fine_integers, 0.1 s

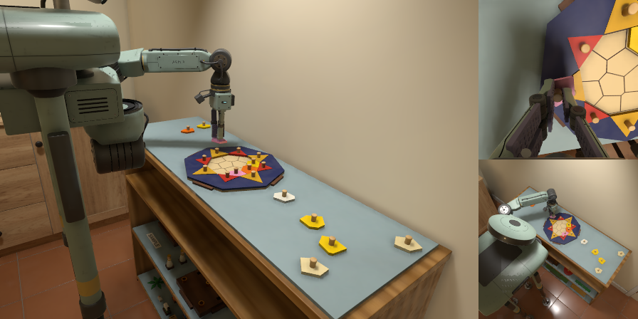R 601 160 86, -1 0 -100, -20 -98 0, 11. Base. Camera 71 -745 457, 52 75 -41, 84 -55 5
60082,15954,8577,-31231,3118,105,1053,0,0,0

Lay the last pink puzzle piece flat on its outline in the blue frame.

62351,10776,8574,-31331,2983,39,0,-7,-3,0
